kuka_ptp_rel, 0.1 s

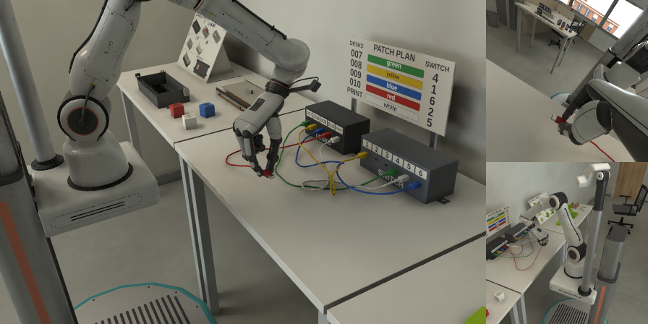R joints 15 26 103 -48 102 139, 447 -203 93, 2 -13 -99, -100 -5 -1, 0, tips 22 51 176, 23 81 178, 9 64 90, -15 60 80, -31 60 72. Torso joints 488. Base. Camera -31 -1128 663, 36 81 -47, 89 -44 -7

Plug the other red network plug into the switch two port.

PTP_REL {A1 -0.73, A2 0.08, A3 -1.01, A4 -1.76, A5 -0.14, A6 -2.68}
GRIP(0.0)
